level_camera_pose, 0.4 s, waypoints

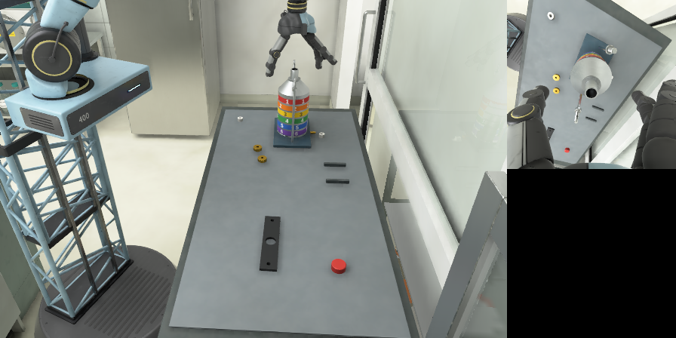R 130 524 1344, 1 100 0, 95 -1 32, 150, tips 0 -88 176, 30 120 161, 0 85 178, -30 123 159. Base. Camera 787, -1 57 82, 100 1 0
R532631586501600500595499532150t500500500i500500500m500500500r500500500 B500500500

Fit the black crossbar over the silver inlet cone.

R529630564501600499597500524121t500514500i500505495m500483500r500501499
